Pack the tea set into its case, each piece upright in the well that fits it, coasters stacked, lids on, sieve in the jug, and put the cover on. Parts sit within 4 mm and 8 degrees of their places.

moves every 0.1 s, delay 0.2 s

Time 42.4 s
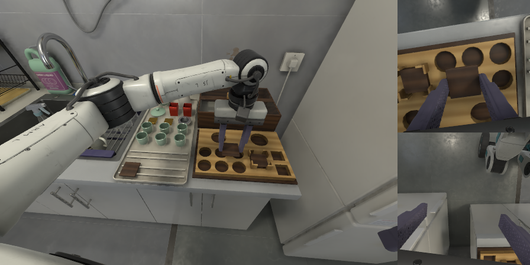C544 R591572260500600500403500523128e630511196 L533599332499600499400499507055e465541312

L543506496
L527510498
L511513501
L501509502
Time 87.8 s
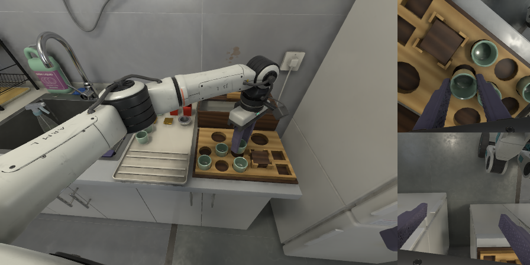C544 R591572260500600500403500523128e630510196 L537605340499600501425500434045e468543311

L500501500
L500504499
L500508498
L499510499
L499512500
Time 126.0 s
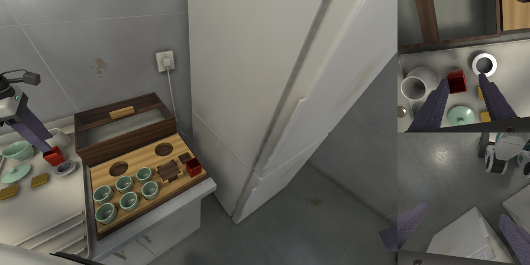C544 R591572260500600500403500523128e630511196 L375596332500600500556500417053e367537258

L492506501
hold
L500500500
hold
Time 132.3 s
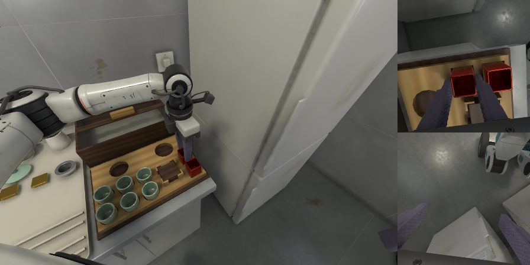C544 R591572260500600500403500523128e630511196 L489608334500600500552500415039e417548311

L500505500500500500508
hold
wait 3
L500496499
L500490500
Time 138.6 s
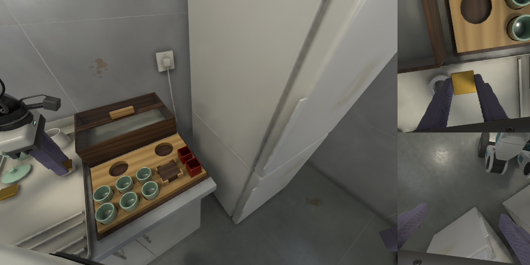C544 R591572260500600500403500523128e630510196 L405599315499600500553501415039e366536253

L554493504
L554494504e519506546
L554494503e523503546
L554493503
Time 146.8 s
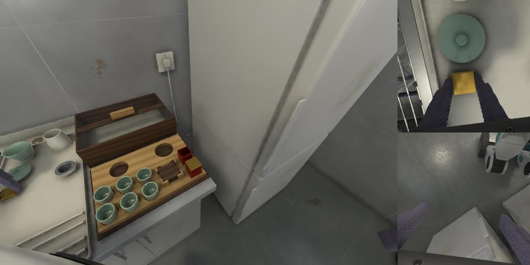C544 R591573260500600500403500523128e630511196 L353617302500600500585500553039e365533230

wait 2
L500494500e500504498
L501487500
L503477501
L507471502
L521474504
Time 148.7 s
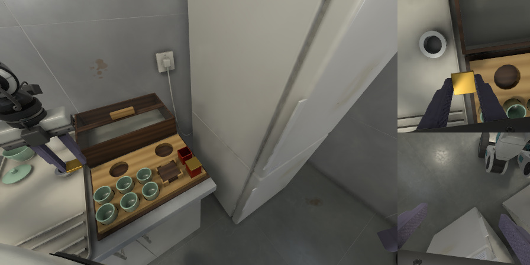C544 R591573260500600500403500523128e630511196 L414597316499600501585500553039e367537258

L552494512
L553494512
L553494512
L553494512e534501544
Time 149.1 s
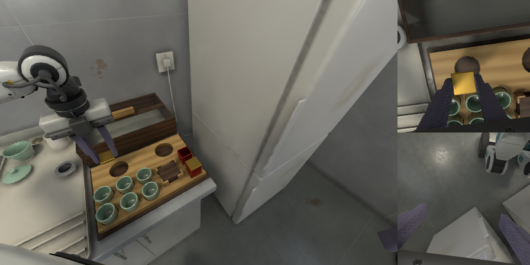C544 R591573260500600500403500523128e630511196 L437594322499600500585500553039e376540280

L552494512e538498541
L552494512e539496537
L552494512e544497534
L553494512e545496531
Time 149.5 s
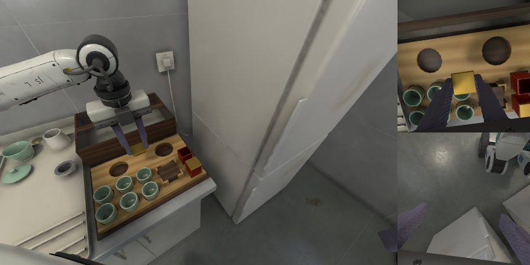C544 R591572260500600500403500523128e630510196 L460591327499600500585501553039e393539298

L552495512e546497526
L547500511
L541505510
L525510506
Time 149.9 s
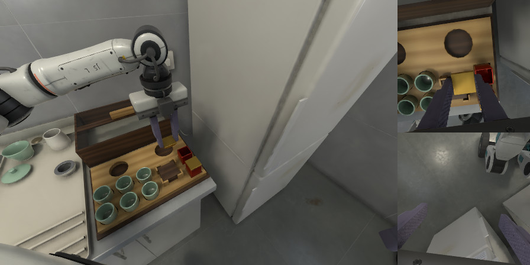C544 R591572260500600500403500523128e630510196 L482589332499600500585501553039e413538310

L509513503
L501509500
hold
hold
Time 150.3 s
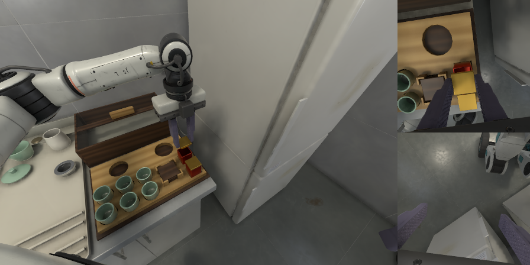C544 R591572260500600500403500523128e630510196 L489593334500600500585500553039e418540312

hold
L500505500500501500500
L500511500
L500514500
L500515500
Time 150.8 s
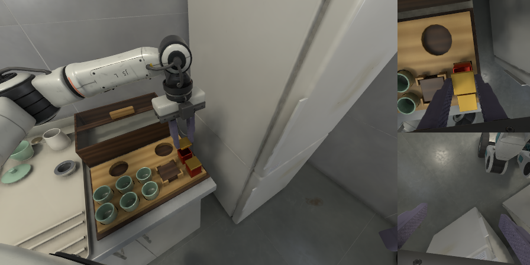C544 R591572260500600500403500523128e630510196 L489595334500600501585500552039e418541312

L500513500
L499510500
L500509500
L500508500
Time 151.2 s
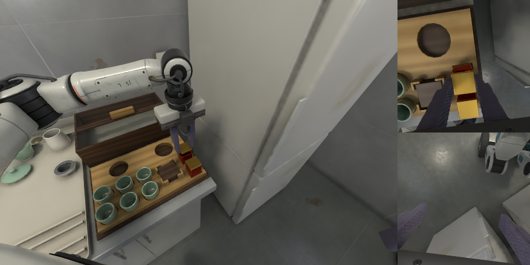C544 R591572260500600500403500523128e630510196 L489601334500600501585500552039e417543312

hold
hold
L500501500500500500510
L500501500500500500509
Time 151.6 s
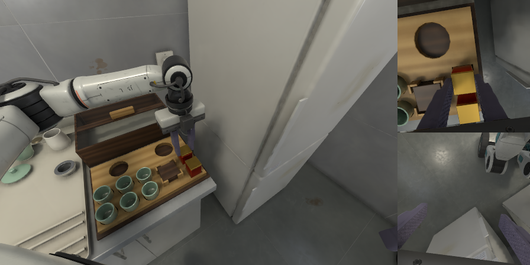C544 R591572260500600500403500523128e630510196 L489603334500600500585500552039e417544312

hold
hold
L500499500
L499493500
L496487500
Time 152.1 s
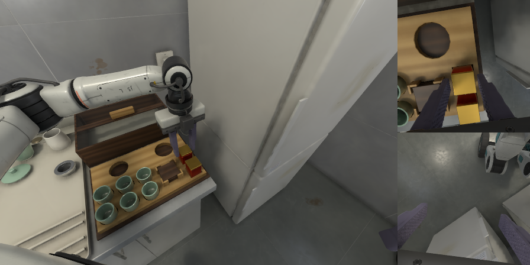C544 R591572260500600500403500523128e630510196 L489603334500600500585500552048e417545312

L484483501
L470482501501499501540
L457487502
L450494502501499501500
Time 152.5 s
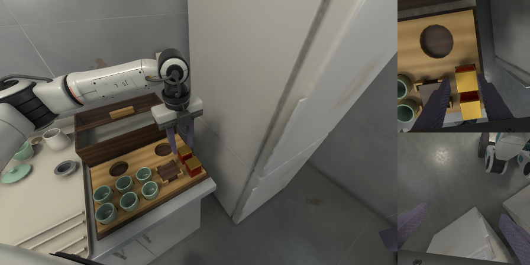C544 R591572260500600500403500523128e630510196 L484598334500600501585500552048e412542310

L446498502501499501500
L445498502501499501500
L445498502501499502500
L445499501501499502500
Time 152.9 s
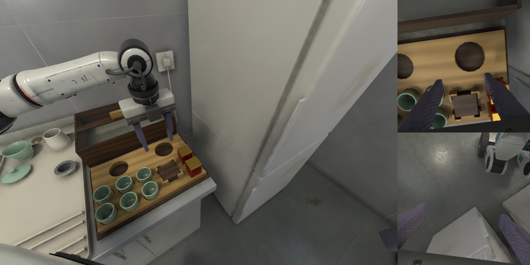C544 R591572260500600500403500523128e630511196 L462595335499600503584499554088e394541299

L445499502501499502500
L445498502501499501500
L446498502502499501500
L446498502502499502500
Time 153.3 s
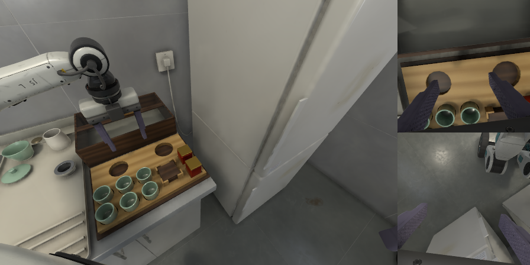C544 R591572260500600500403500523128e630511196 L438594335497600505584500555088e380540285

L445499502501499502500
L445500503501498502500
L445500503
L446499502502499501500
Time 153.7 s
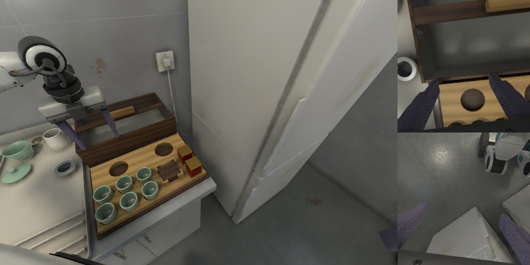C544 R591572260500600500403500523128e630511196 L414593336495600507583500556088e371539271

L445499501502499501500
L445500502502499502500
L446500503502499502500
L446500502502499502500
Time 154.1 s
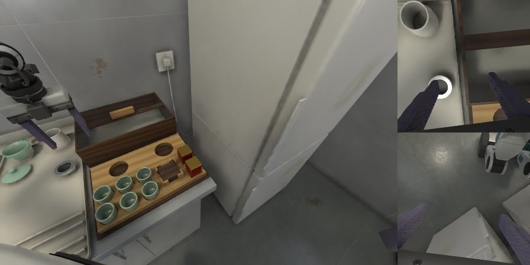C544 R591572260500600500403500523128e630511196 L390593337494599509582500558088e367537260

L445502502
L445505502502498502500
L446508502
L447509502502499502500
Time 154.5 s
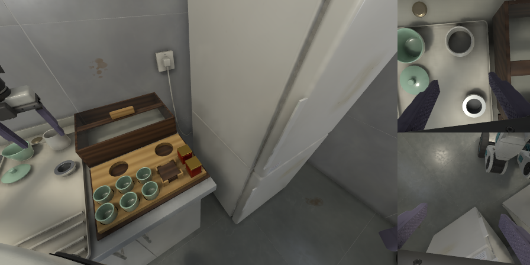C544 R591572260500600500403500523128e630511196 L366594338492599511581500559088e366536255

L450509503
L456509502501499502500
L470509502
L482507501501499501500
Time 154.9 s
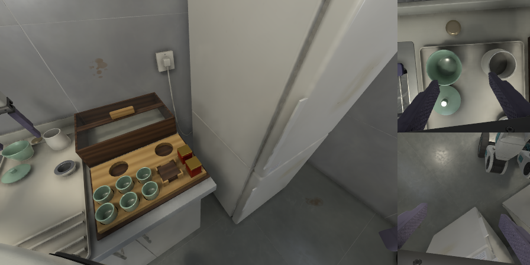C544 R591572260500600500403500523128e630511196 L343598338491599513580500560088e366537257

L492504501
hold
hold
hold
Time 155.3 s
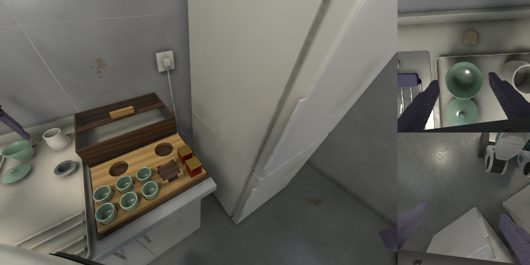C544 R591572260500600500403500523128e630511196 L336600338490599514580500561088e367537258

L501505499
L501510498
L501515499
L500518499
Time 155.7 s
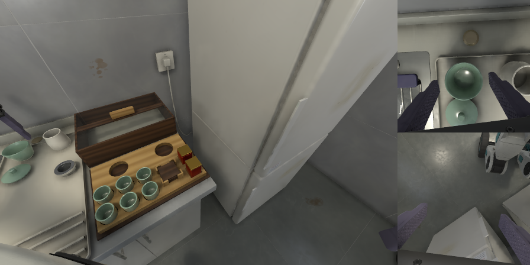C544 R591572260500600500403500523128e630510196 L336602338489598514579500561088e366537257

L500517500
L500512500501500500460
L501507500501500500460
L500503500500500500460
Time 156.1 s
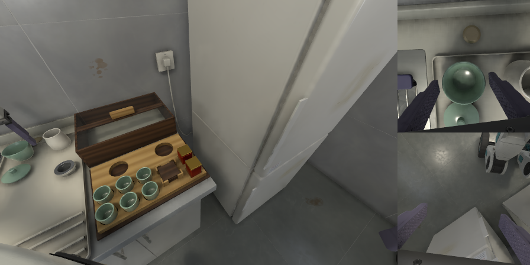C544 R591572260500600500403500523128e630510196 L336609338489598514579500561088e366537257

L500501500500500500460
L500501500500500500490
L500501500500500500490
L500501500499500500490
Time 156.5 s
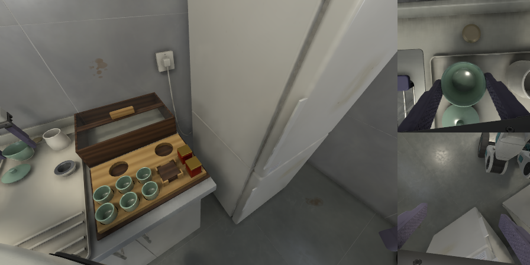C544 R591572260500600500403500523128e630510196 L336610338489598515579500561074e366537257

hold
L500501500500500500500
hold
hold
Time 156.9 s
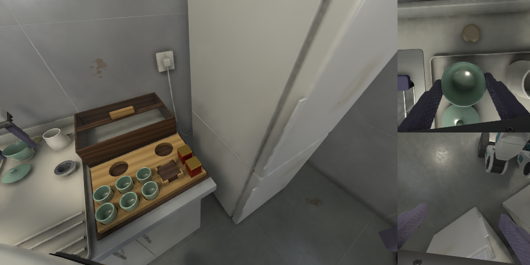C544 R591572260500600500403500523128e630510196 L336610338489598514579500561074e366537257

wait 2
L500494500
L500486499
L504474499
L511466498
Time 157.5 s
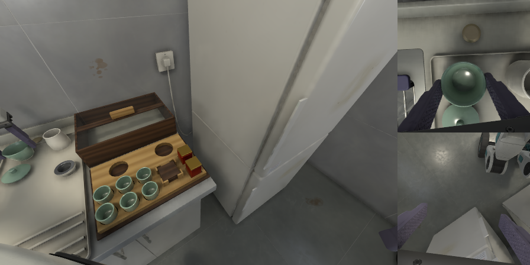C544 R591572260500600500403500523128e630510196 L337608338489598514580500561074e366537257

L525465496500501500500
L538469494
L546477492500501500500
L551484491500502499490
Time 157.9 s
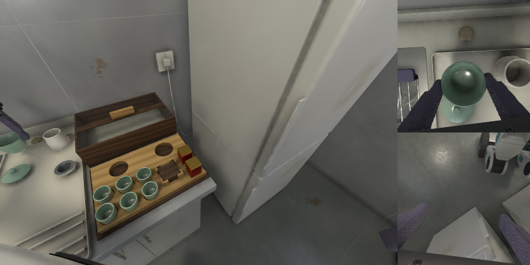C544 R591572260500600500403500523128e630510196 L344595337489598515580500560074e365535252

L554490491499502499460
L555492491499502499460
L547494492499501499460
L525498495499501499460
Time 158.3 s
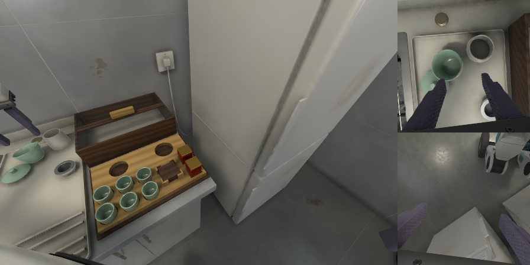C544 R591572260500600500403500523128e630510196 L366588333489598515581500558065e365534249

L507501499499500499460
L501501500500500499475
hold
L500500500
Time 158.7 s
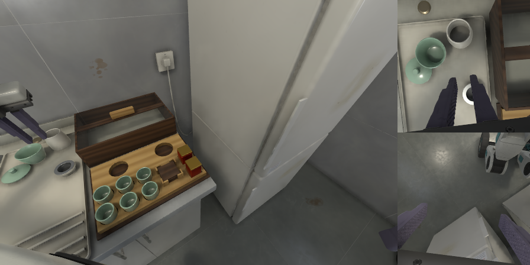C544 R591572260500600500403500523128e630510196 L376587331489598515582501558025e365534250

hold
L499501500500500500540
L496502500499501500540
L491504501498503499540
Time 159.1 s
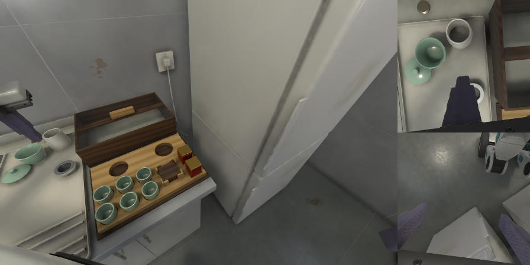C544 R591572260500600500403500523128e630510196 L376587331489598515582500558000e365534249

L483509503497505498540
L474513504496506497540
L466516505494508496540
L463518505493510496540
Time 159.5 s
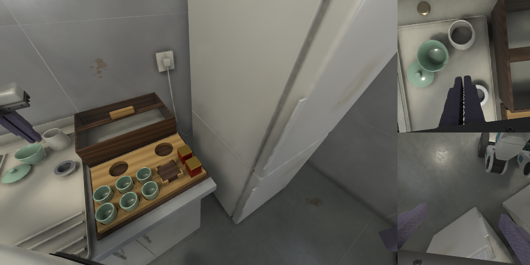C544 R591572260500600500403500523128e630511196 L370589332492599512585500553025e365534251

L466517505494509497533
L471513504495507498500
L480508503496505499500
L488505502498503500500
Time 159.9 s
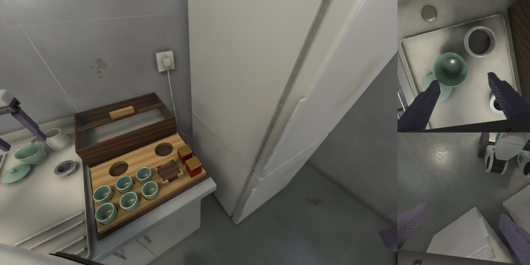C544 R591572260500600500403500523128e630511196 L355597334500600503591499542088e367537259

hold
hold
L500501500500500501500
L499506500
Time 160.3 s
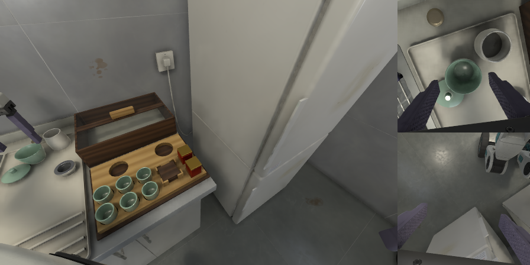C544 R591572260500600500403500523128e630510196 L351598335501600500592499538088e368538262

L499512499
L500519499500500501500
L500523500
L500521500
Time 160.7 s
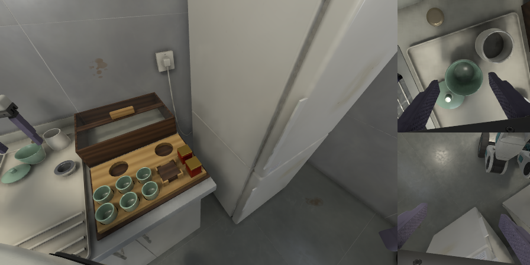C544 R591572260500600500403500523128e630510196 L350602334500600500592500538088e368538261

L500515500500500500460
L500508500501500500460
L500503501501500500460
L500501500
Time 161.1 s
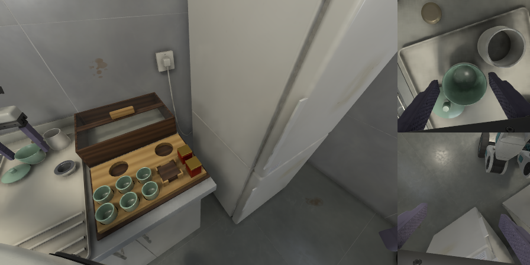C544 R591572260500600500403500523128e630510196 L350610334499600500593501538088e368539261

hold
L500500500499500500460
L500500500499500500490
L500500500500500500490
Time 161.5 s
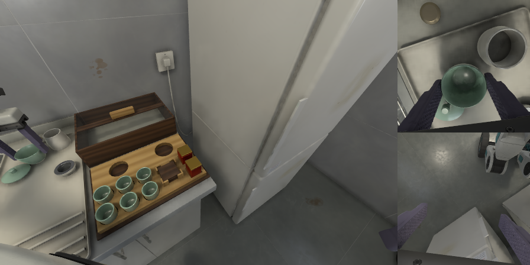C544 R591572260500600500403500523128e630510196 L350610335499600500593501538074e368539261

L500500500501500500490
hold
hold
L500493500
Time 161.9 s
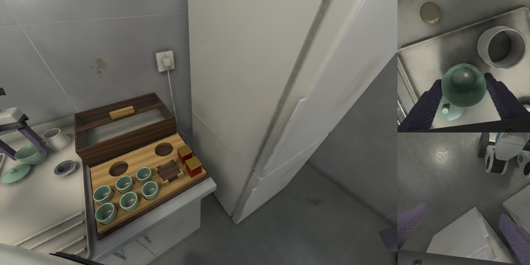C544 R591572260500600500403500523128e630510196 L350610335499600501593500538074e367539261

L500485500
L501476499
L505469499
L517468497
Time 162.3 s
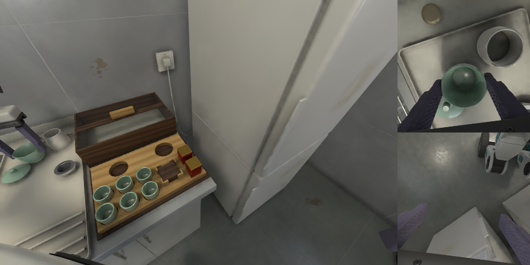C544 R591572260500600500403500523128e630510196 L350606334499600501593501538074e367538261

L531472496499501500500
L542477494
L549481492500502500500
L553484491
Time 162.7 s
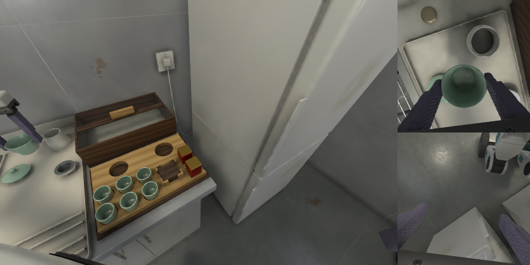C544 R591572260500600500403500523128e630510196 L360594333498600500593501537074e367536258

L554485492499502499500
L555491492499502499500
L556498492500502499500
L556501491500502499500
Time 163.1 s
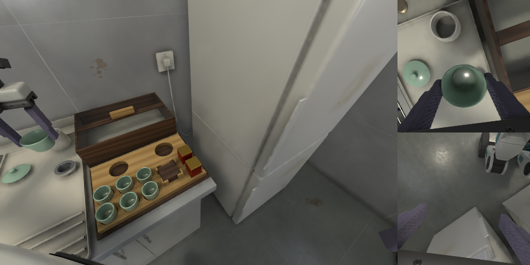C544 R591572260500600500403500523128e630510196 L382587330498600501594502535074e367536259

L556501491499502499500
L556500492499502499500
L555501492500502499500e510506526
L553508492500502499500e511505526
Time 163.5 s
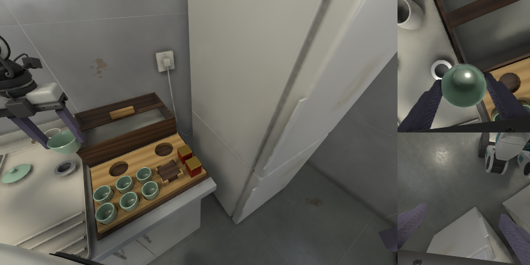C544 R591572260500600500403500523128e630510196 L407587326498600501595502532074e369539266

L548516493e512507524
L535527495500501499500e509508516
L522535496
L511531498500501499500
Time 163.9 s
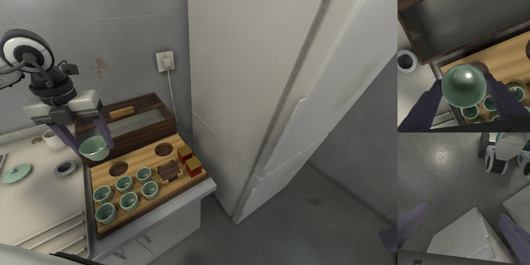C544 R591572260500600500403500523128e630510196 L428591323498600501595502530074e374542276

L504520499
L500509500
hold
hold
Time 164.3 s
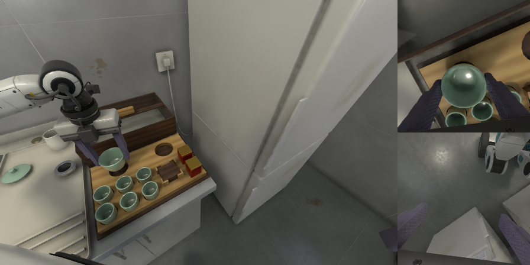C544 R591572260500600500403500523128e630510196 L433603322499600501596501529074e374544276

hold
L500503499
L500507498
L500510499
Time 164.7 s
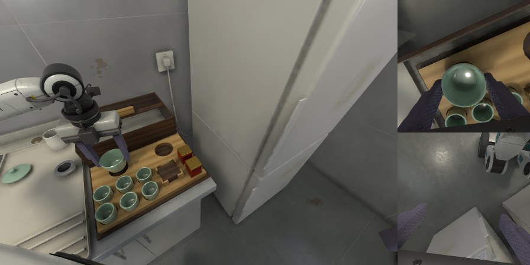C544 R591572260500600500403500523128e630510196 L432604322499600501596501529074e374544276

L501511500
L501511500
L500509500
hold
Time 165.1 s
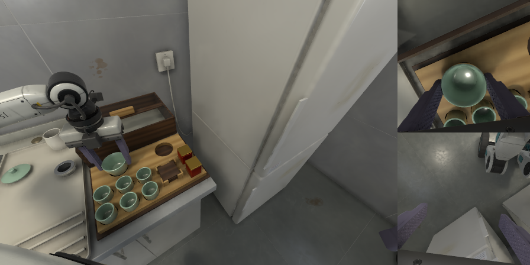C544 R591572260500600500403500523128e630510196 L433608322499600501596501529074e374545276

hold
hold
L499503499499500500511
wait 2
L500503500500500500500
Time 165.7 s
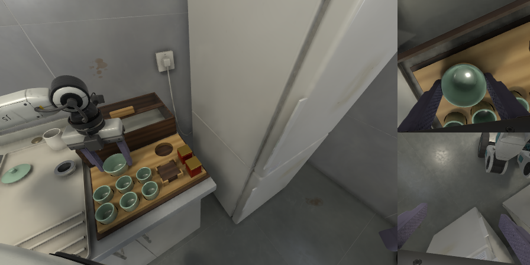C544 R591572260500600500403500523128e630510196 L433609322499600501596501529074e374545276

hold
hold
L500496500
L500490500
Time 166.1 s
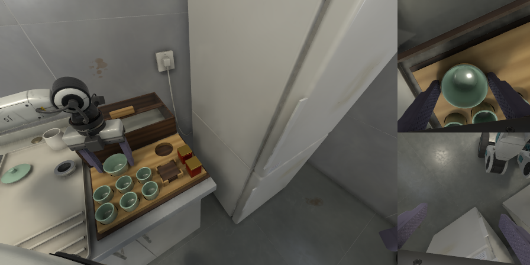C544 R591572260500600500403500523128e630510196 L433610322498600501596501529085e374545276

L499482500
L499475500
L491472500
L478475499500499500500
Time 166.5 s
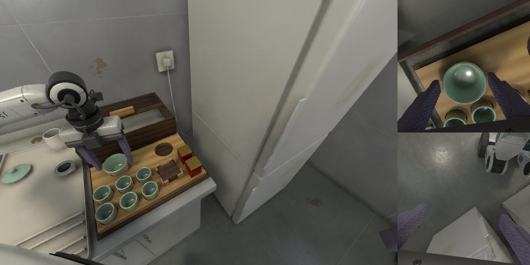C544 R591572260500600500403500523128e630510196 L432604322498600501596501529085e374544276

L464482499500499500460
L454490498499499500460
L449496498499498500460
L448498498500498500500
